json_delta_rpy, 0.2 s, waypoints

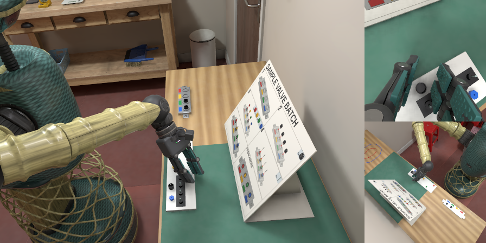R 700 -231 43, 44 -30 -85, -57 -82 0, 31. Base. Camera 839 -838 766, -18 75 -64, 98 15 -10

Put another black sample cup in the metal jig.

{"arm": {"position": {"x": 0.1, "y": -0.4, "z": -0.3}, "grip": 0.00}, "base": {"forward": -0.2, "left": 0.0, "turn_left": 0.0}}
